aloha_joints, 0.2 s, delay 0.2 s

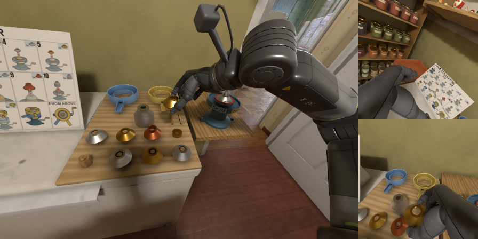R joints 125 57 -72 123 -99 77 -84, 506 -129 148, 15 55 -82, 97 -23 2, 36, tips 15 11 125, 15 79 125, 6 44 67, -10 41 59, -21 40 54. L joints 68 129 29 109 114 -94 112, 258 345 423, 82 -35 -46, -40 -92 -1, 96, tips 15 12 123, 21 -106 124, 4 -106 125, -13 -107 122, -28 -104 102. Torso joints 107. Base. Head -20 24. Camera 229 -31 329, 70 -31 -64, -33 -94 10
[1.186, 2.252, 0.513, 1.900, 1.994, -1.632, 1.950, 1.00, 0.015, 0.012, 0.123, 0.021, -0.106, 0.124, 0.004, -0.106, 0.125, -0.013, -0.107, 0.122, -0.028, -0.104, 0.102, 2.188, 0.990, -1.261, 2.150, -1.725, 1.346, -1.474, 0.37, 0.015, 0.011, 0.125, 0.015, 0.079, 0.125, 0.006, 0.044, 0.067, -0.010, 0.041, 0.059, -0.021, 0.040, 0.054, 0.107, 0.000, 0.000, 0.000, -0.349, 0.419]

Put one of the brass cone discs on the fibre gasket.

[1.185, 2.254, 0.514, 1.899, 1.995, -1.632, 1.950, 1.00, 0.015, 0.012, 0.123, 0.021, -0.106, 0.124, 0.004, -0.106, 0.125, -0.013, -0.107, 0.122, -0.028, -0.104, 0.102, 2.229, 1.142, -1.225, 2.038, -1.704, 1.460, -1.572, 0.22, 0.016, 0.016, 0.124, 0.015, 0.074, 0.125, 0.006, 0.044, 0.067, -0.010, 0.041, 0.059, -0.021, 0.040, 0.055, 0.107, 0.000, 0.000, 0.000, -0.349, 0.419]
